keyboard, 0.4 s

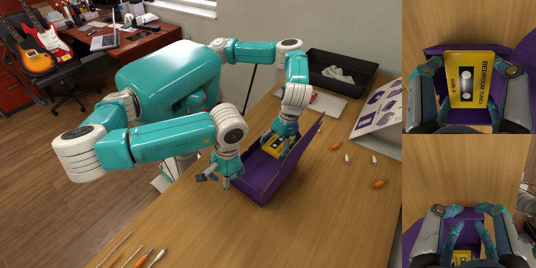R 38 501 290, 0 100 0, 1 0 100, 32, tips 0 -23 123, 23 0 123, 0 23 123, -22 0 123. L 252 566 460, -1 100 -1, 100 1 -1, 98, tips 0 56 124, 55 0 124, 0 -55 124, -54 0 123. Base. Camera 672, -4 73 68, 100 6 0

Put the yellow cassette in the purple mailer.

L> a47 s41 x15
